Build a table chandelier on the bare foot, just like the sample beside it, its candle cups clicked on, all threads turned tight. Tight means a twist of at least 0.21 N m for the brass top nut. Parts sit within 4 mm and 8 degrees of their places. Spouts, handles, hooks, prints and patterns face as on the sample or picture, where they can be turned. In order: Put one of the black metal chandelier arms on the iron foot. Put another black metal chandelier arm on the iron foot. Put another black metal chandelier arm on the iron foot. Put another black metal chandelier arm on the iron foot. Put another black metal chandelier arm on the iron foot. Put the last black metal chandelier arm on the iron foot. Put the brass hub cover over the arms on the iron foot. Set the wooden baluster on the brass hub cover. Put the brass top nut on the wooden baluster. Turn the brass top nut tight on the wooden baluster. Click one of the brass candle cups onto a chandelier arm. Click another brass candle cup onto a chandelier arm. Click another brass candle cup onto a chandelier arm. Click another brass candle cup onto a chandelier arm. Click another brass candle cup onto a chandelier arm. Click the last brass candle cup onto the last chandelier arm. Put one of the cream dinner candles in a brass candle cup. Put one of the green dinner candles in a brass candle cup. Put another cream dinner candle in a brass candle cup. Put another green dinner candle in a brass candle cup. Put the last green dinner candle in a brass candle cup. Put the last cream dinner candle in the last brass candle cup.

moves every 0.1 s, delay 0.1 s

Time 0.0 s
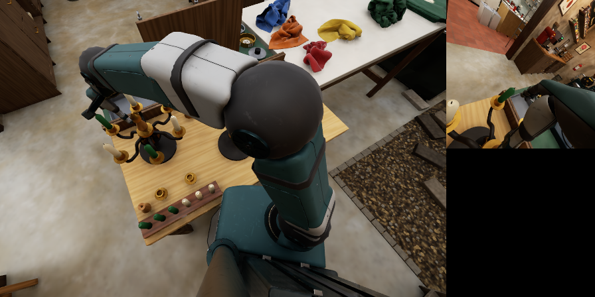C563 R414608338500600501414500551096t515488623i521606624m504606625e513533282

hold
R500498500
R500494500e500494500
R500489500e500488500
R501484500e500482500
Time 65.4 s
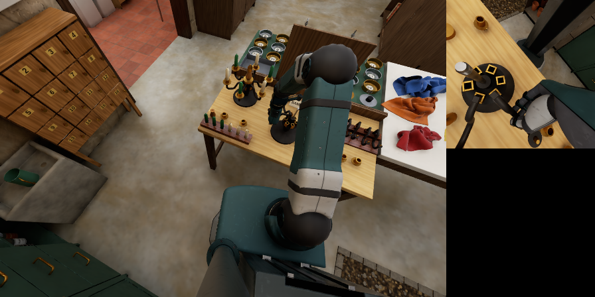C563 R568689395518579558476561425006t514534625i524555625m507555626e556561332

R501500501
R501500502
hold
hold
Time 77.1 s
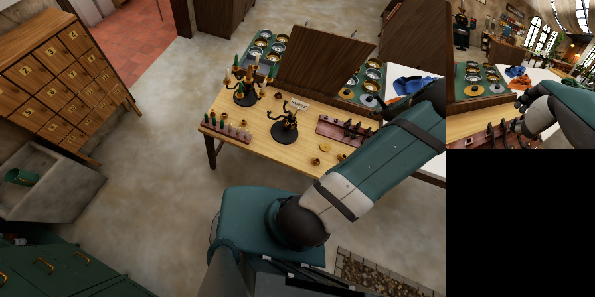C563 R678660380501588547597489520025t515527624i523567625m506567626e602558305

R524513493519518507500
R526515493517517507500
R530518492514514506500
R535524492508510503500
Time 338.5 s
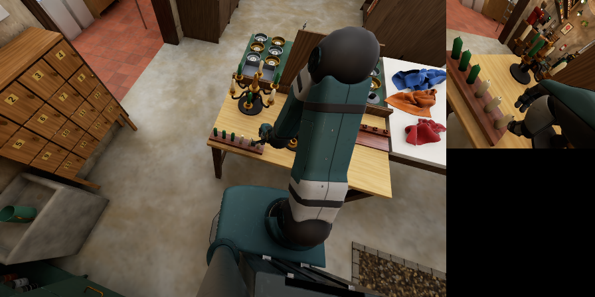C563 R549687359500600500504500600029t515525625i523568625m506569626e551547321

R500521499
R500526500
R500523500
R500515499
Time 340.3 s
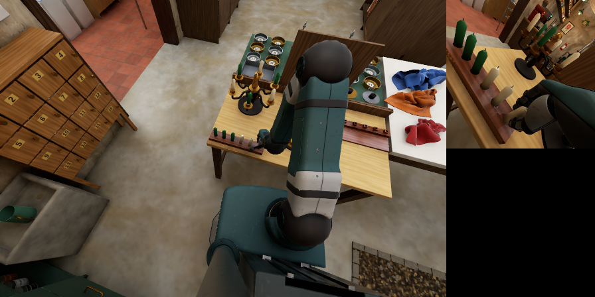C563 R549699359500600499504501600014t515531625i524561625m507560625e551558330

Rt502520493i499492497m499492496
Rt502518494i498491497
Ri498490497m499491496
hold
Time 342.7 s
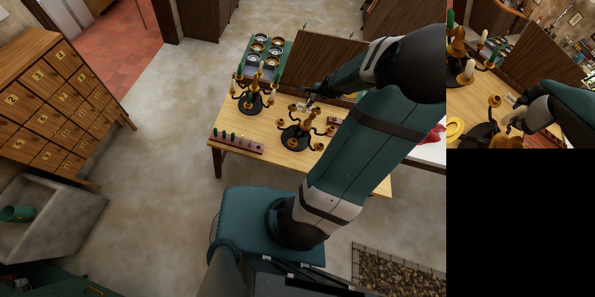C563 R603651390498600496542504591011t515534624i524561626m506560625e569537305

R549501525500506500500
R544508522500505500500i498490496m500493497
R536514517500504499500
R522515510501502499500
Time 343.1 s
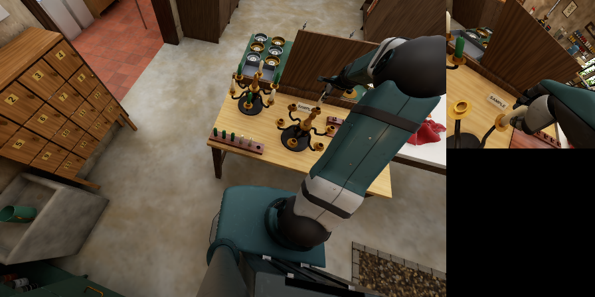C563 R621654400497600496549505587011t515534624i524561625m506560625e578547313

R509513504
R502508501
R501503500500500500500
hold
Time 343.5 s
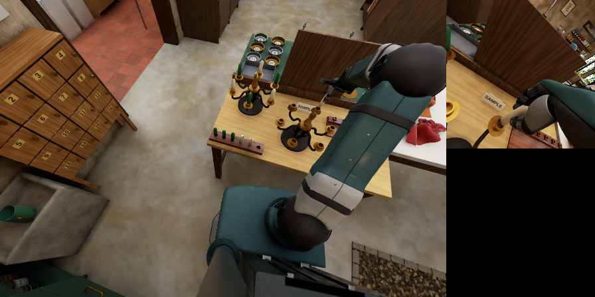C563 R624657401497600496550505587011t515534624i524561625m506560625e580550315

hold
hold
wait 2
R498504498501500500500
R497510497502501499500
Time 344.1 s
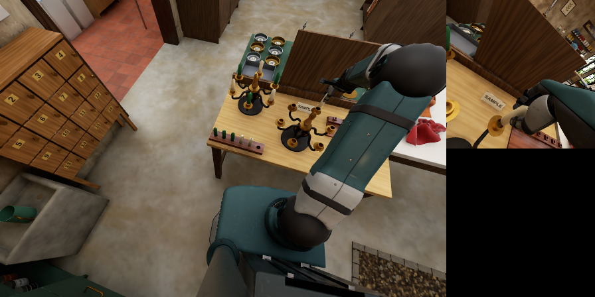C563 R624658401497600496550504587011t515534624i524561625m506560625e580550315

R498515497502501499500
R500517498
R500516499
R499514499500500500500
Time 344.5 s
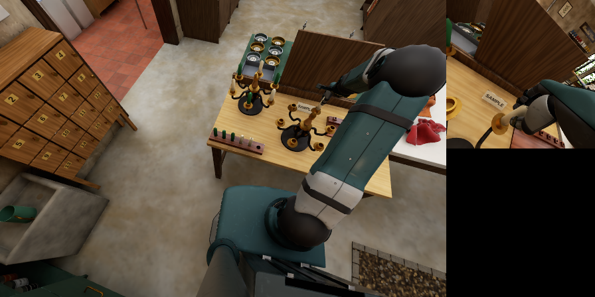C563 R623663400498600499550502586011t515534624i524561625m506560625e580551317

R499510499
hold
hold
hold
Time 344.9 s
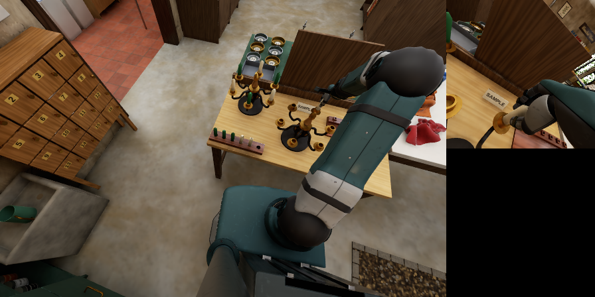C563 R623665400499600499550501586011t515534624i524561625m506560625e581552318

R499507499
R499509499
R499510500
R499510500
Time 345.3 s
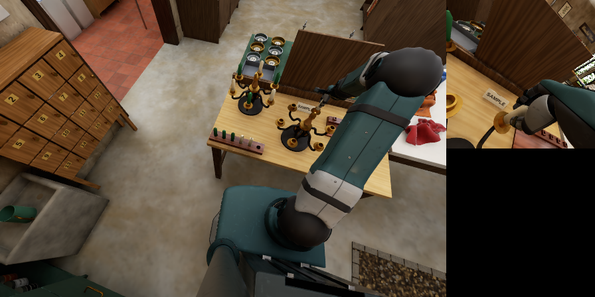C563 R623667400499600499550501586011t515534624i524561625m506560625e581553318

R499508499
hold
R499509499
hold
hold
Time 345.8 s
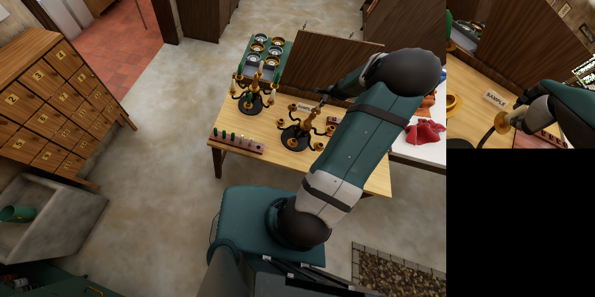C563 R623667401499600500550501586011t515534624i524561625m506560625e582553319

R499505499t501509498i499495499m500496499
R499502499t500499500i500499500m500499500
R499502499t500498500i500502500m500502500
R499501499t500496500i500504500m500504500
R499496499t500493500i500507500m500508500
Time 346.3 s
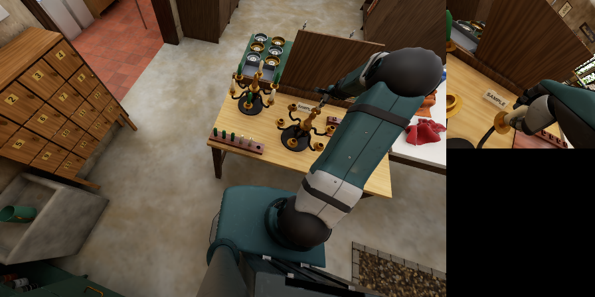C563 R623667400498600499550502586015t515532624i524563625m506561625e581553318

R499488500i500507500m500508500
R500477500i500504500
R499469500i500501500m501501500
R492472499500499500500
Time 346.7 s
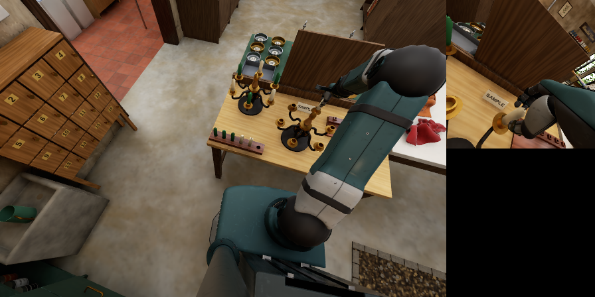C563 R623661400498600499550502586029t515526624i524569625m506569625e580550316

R483480499500497500500
R469492499500495500500
R458503498500493500500
R452511498500492500500
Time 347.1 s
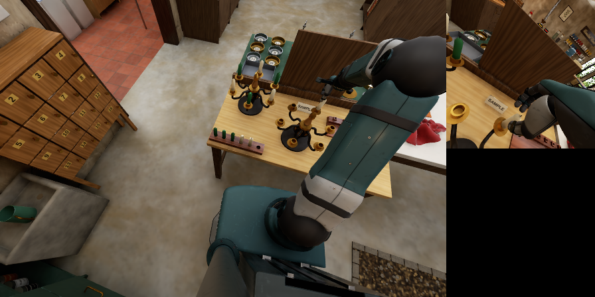C563 R613653399499600499545501589029t515525624i524569625m507569625e573543311

R449515498500491500500
R448516498500491500500
R448517496500491500500
R448517494499490500500
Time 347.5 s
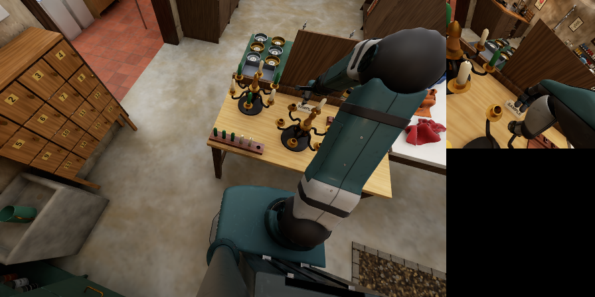C563 R591659397499600499533501594029t515525624i524569625m507569625e566542313

R448517492499490500500
R448517490500491500500
R448517488500491501500
R449516486500490500500
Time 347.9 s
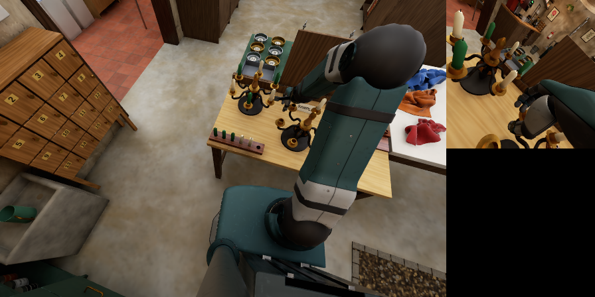C563 R570667393500600499519501598029t515525624i524569625m507569625e558542315

R450516485500490500500
R450517484500490500500
R450517483500489500500
R450517482500489500500
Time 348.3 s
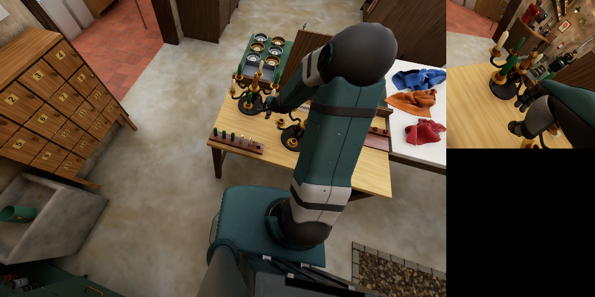C563 R551673387500600499505501600029t515525624i524569625m507569625e552543317

R450517481500489501500
R450516481500489501500
R452516480500488500500
R456514482500489500500
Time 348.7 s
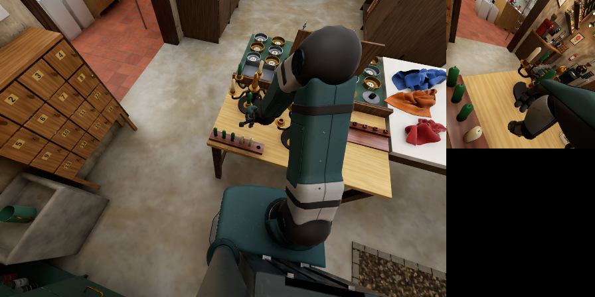C563 R528682377500600499485501599029t515525624i524569625m507569625e539547320

R462512484500491501500
R473509488500494501500
R483505492500496500500
R491503496500498500500
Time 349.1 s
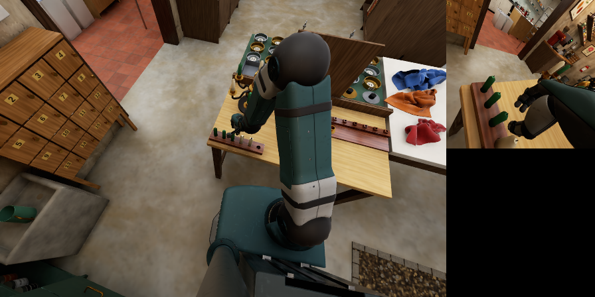C563 R514686371500600499473501596029t515525624i524569625m507569625e532549321

hold
R499500500
hold
hold
R500505500
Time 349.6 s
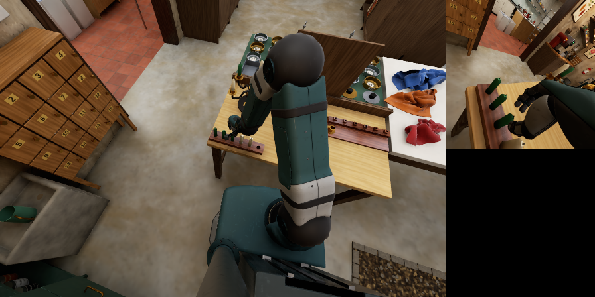C563 R513687371500600499472501596029t515525624i524569625m507569625e531549321

R500512500
R500520500
R500526500
R500523500
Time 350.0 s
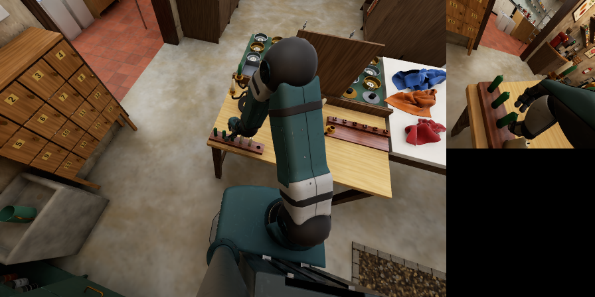C563 R513693371500600499472501596029t515525624i524569625m507569625e530556326

R500515500
R500507499
hold
hold
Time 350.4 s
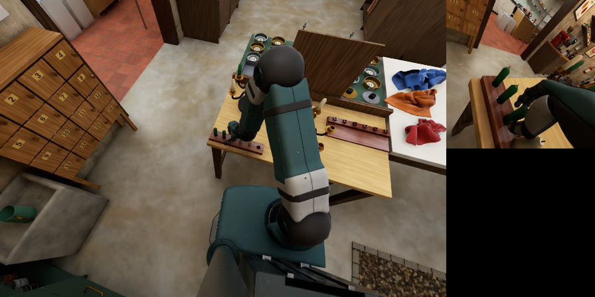C563 R513699371500600499472501596029t515525624i524569625m507569625e529560329

Rt500505500i500495500m500496500
hold
Ri500495500m500496500
Rt500504500i500495500m500496500
Ri500495500m500496500
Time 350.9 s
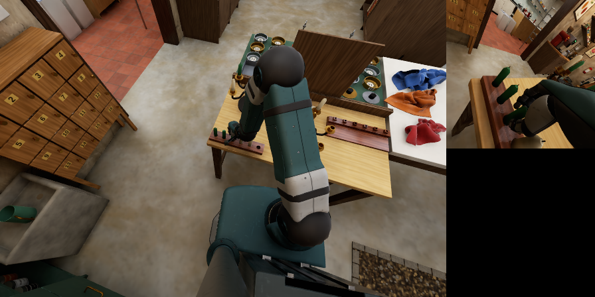C563 R513699371500600499472501596019t515530624i524564625m507564625e529560329

Rt500503500i500495500m500496500
Rt500499500m500496500
Rt501504499i499498499m500499499
Rt501512496i499496498m499497498
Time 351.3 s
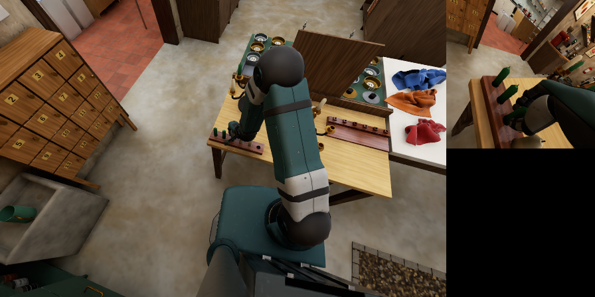C563 R513699371500600499472501596015t515530625i524559626m507560625e529560329

Rt502519494i498493497m499495497
Rm499493497
Ri498491497
hold
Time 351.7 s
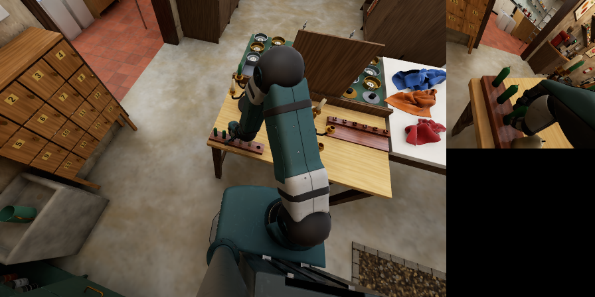C563 R513699371500600499472501596012t515534624i523560625m506561625e529560329

Ri499491497
hold
R500499500
R500494500
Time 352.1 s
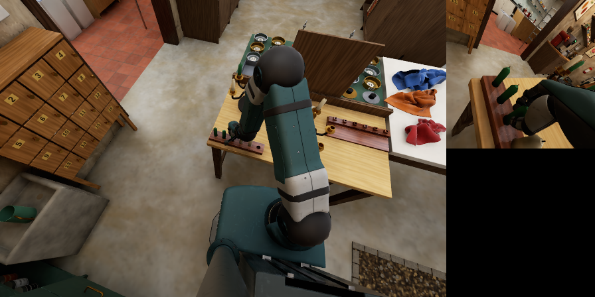C563 R513699371500600499472501596012t515534624i524560625m506561625e529560329

R500487500
R501477500
R502468499
R506458499500501500500
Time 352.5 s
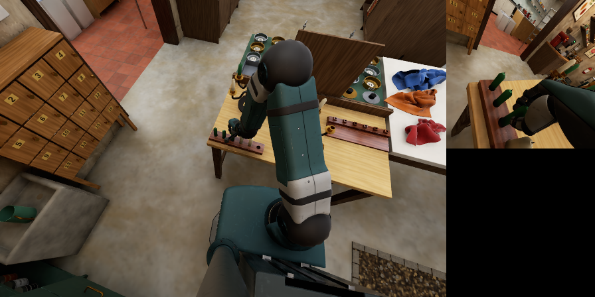C563 R513689371500600499472501596012t515534624i524560625m506561625e531551323

R511452497499503500500
R520452496499505500500
R529455495500507500500
R538462493500510500500t500515495
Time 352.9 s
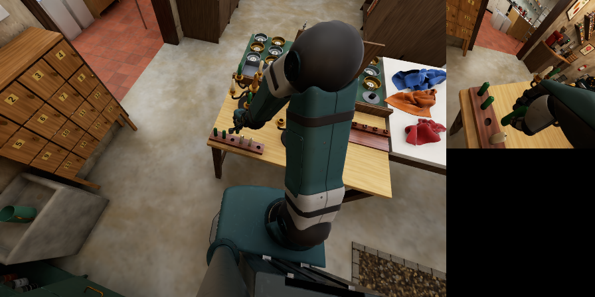C563 R521669369500600499479501598012t515534624i524560625m506561625e539536306

R546470492499512500500
R551479491499514500500
R554485490499515500500
R556489491500515500500
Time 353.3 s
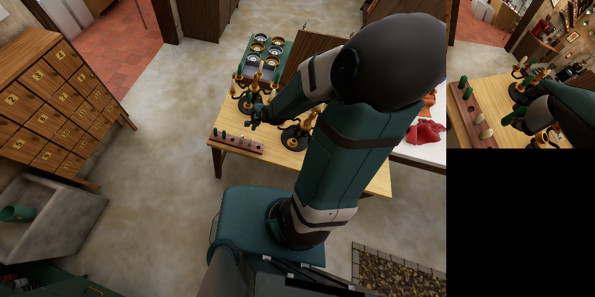C563 R542658365498600499499501600011t514534624i524559625m506561625e548529294

R558491492500516500500
R559492494499516500500
R559492496499516500500
R559493497500515500500
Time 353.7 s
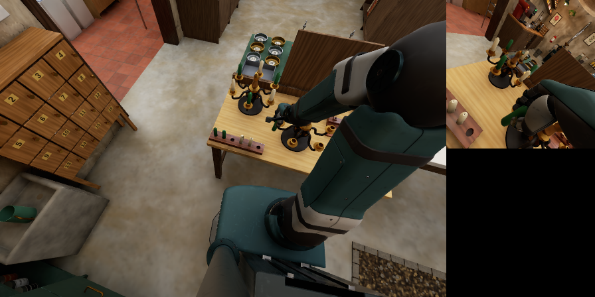C563 R565654363497600499523502597011t514534624i524559625m506561625e554527288

R559492498500515499500
R560492500500514499500
R560492503500514500500
R559492505500513500500
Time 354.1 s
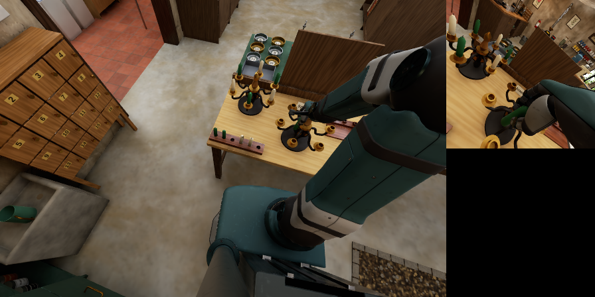C563 R589651364496600499544502590011t514534624i524559625m506561625e561527288

R559492506500512500500
R559493507500511500500
R559495508500510500500
R559500508500510500500
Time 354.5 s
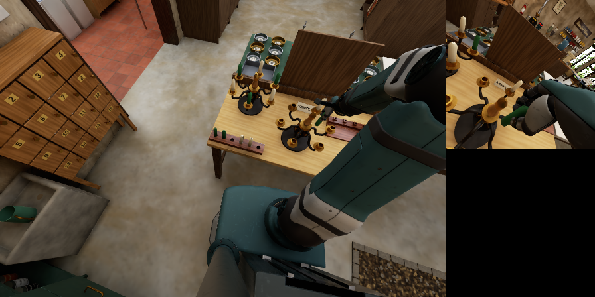C563 R613647367496600499558503581011t514534624i524559625m506561625e569530291

R556506508500509500500
R547515506500507500500
R535523505501505499500
R521522503501503499500
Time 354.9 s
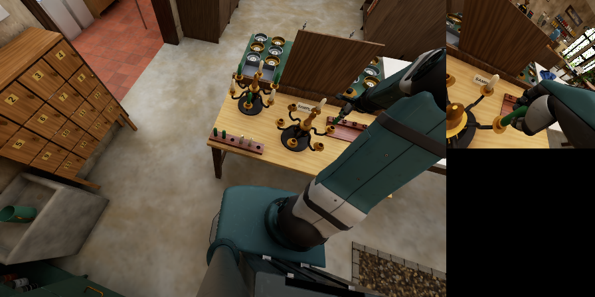C563 R633653371495600500567503574011t514534624i524559625m506561625e579537298

R509516500
R502509499
hold
hold
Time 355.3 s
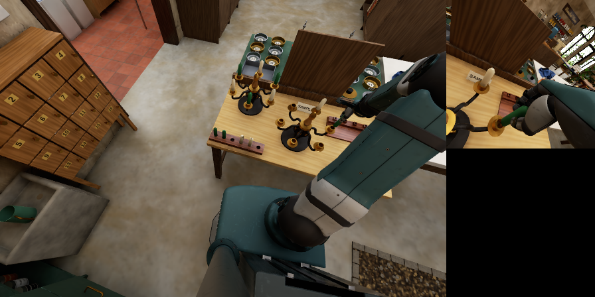C563 R635657371496600500568503574011t514534624i524559625m506561625e582540301

hold
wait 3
R499505499501500500500
R497511499502501499500
R498515499
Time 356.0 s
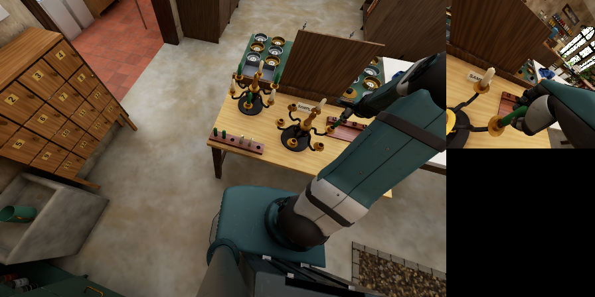C563 R635659371496600501568502573011t514534624i524559625m506561625e583541302

R499517500
R499516500
R499514500500500500500
R499510500t503515495
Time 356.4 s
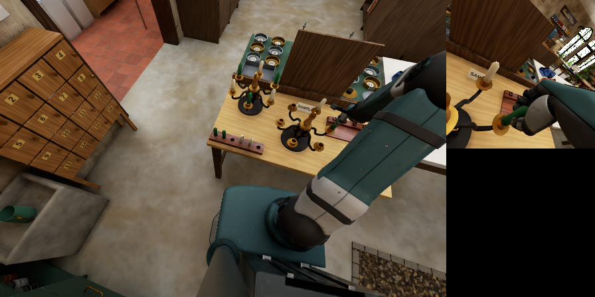C563 R635665371497600503568500573011t514534624i524559625m506561624e585543304

hold
hold
hold
R500506499
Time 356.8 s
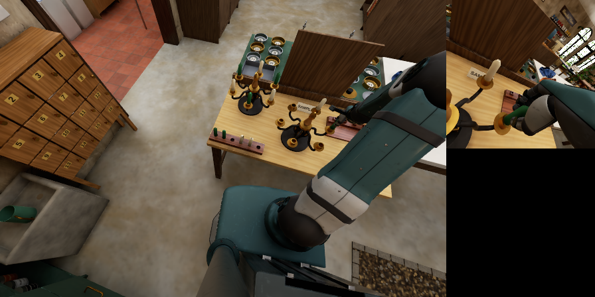C563 R634666371497600503568500573011t514534624i524559625m506561624e585544305

R500508499
R499509500
R499508500
hold
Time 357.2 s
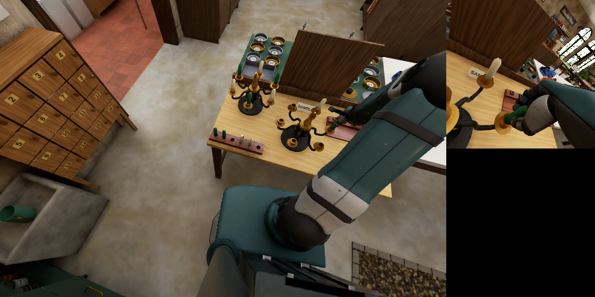C563 R635667371497600503568500573011t515534623i524559625m506561624e586544306

hold
hold
R500508499
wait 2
R499505500t501508498i499496499m500496499
R499502500t499500500i500499500m500499500
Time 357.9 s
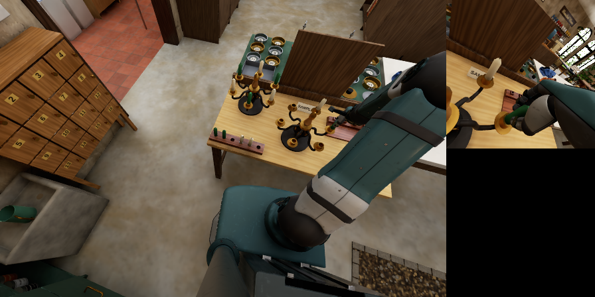C563 R635667371497600503568500573011t515534623i524559625m506560624e586544305

R500502499t500498500i500502500m500502500
R500501499t500496500i500504500m500504500
R500495500t500494500i500509500m500507500
R500487500t501494500i500509500m500507501
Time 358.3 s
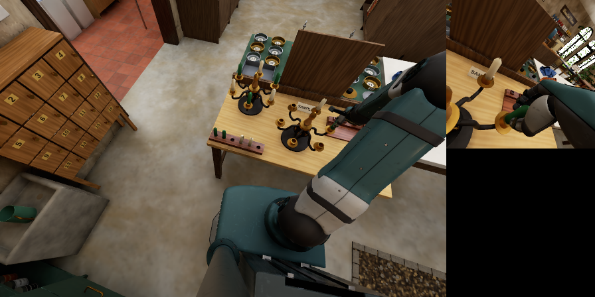C563 R634667371497600502568501573018t514530624i524562625m506564624e585544304

R499476500i499505500m501504501
R498468499
R490470497500499500500
R479478494500497500500t500499501
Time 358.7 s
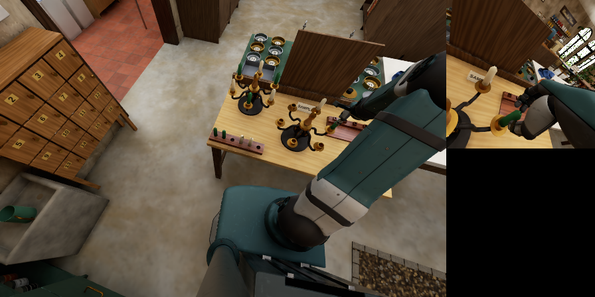C563 R633656370497600503568500573029t515525624i524569625m506569625e580537299

R465489490500495499500
R454499487499493500500
R449505485499492500500
R447508486499491500500
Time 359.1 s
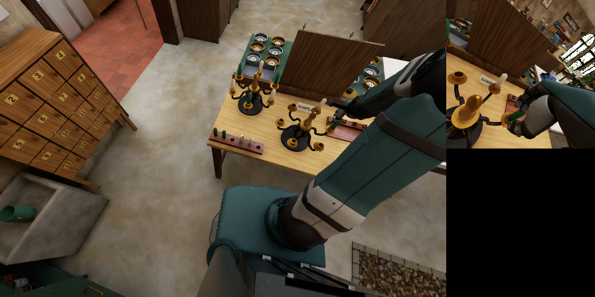C563 R617652365497600502561500579030t515524625i524569625m507569625e571531293

R446509488500490500500
R445509490500489500500
R444509493499488500500
R444509496499486500500
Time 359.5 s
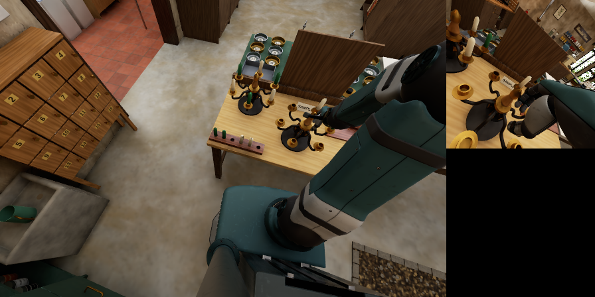C563 R594656359498600501548500588030t515524625i524569625m507569625e563528290

R444509500500485500500
R443509503500485500500
R442509505500484500500
R442510508500484500500
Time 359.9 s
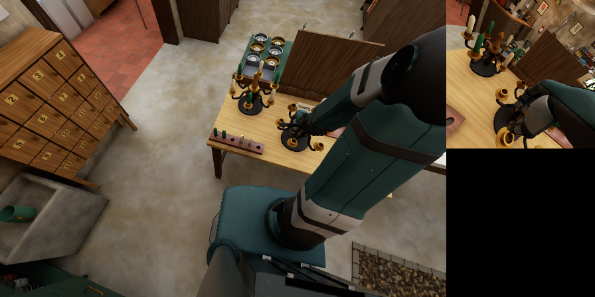C563 R571660358499600501527500596030t515524625i524569625m507569625e556528292

R444514509500484500500
R445519510499484500500
R450527509500486500500
R457535508500488500500
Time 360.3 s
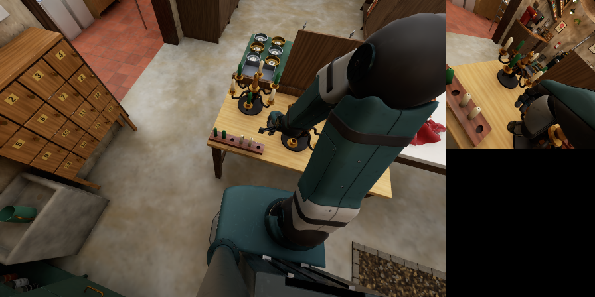C563 R548667361500600500503500600029t515524625i524569625m507569625e549533303

R469540506500492500500
R480539503500495500500
R490530501
R496519501501499500500
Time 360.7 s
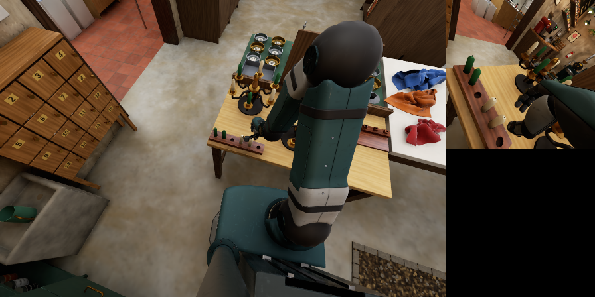C564 R537683363500600499492501600029t515524625i524569625m507569625e544545318

R498509500
hold
hold
hold
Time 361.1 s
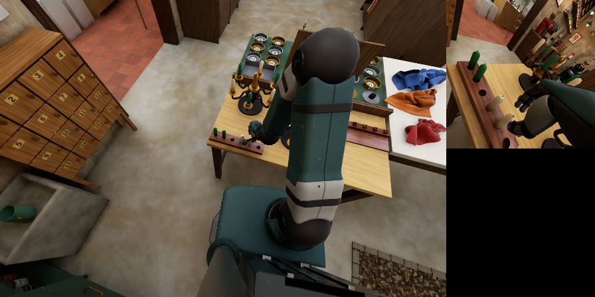C563 R537687363500600500491500600029t515524625i524569625m507569625e544547321

hold
R500506500
R500512500
R500520501
R500526501
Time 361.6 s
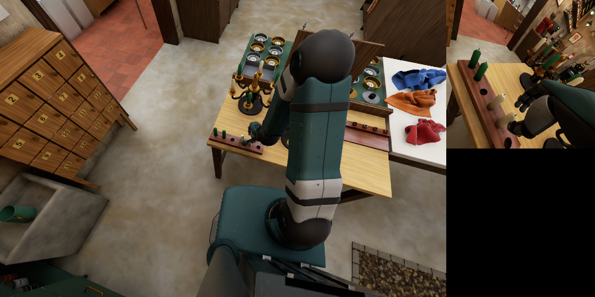C563 R537690363500600500491500600029t515524625i524569625m507569625e544552325

R500523500
R500515499
R500507499
hold
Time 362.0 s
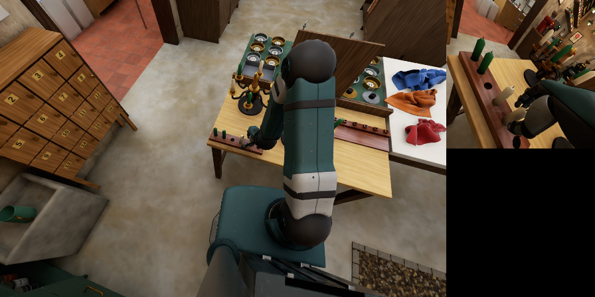C564 R537699363500600500491500600029t515524625i524569625m507569625e543558330

hold
R500500500t500506500i500496500m500495500
hold
Rt500506500i500496500m500495500
Rt500505500i500496500m500495500
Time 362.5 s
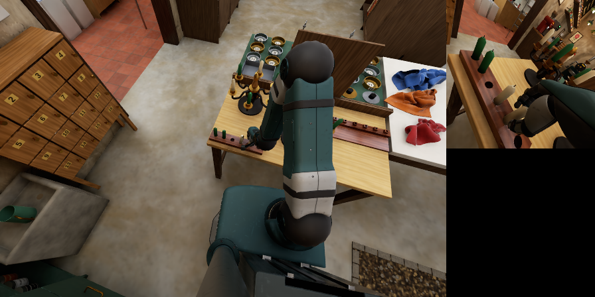C563 R537699363500600500491500600021t515529625i524566625m507565625e543558330

Rt500505500i500496500m500495500
Rt500505500i500496500m500495500
Rt500500499i500496500m500500499
Rt500506498i500499500m500498499
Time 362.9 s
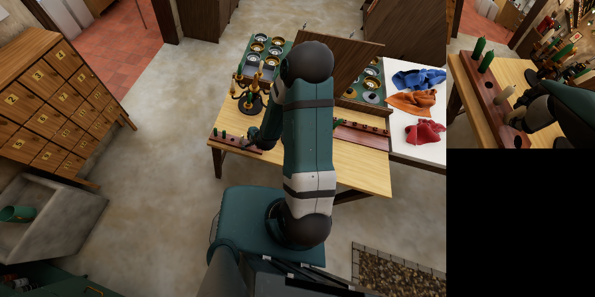C563 R537699363500600500491500600014t515532625i524562625m507561626e543558330

Rt501514496i499497499m499495498
Rt501519494i499494498m499492497
Rt501514496i499494498
hold
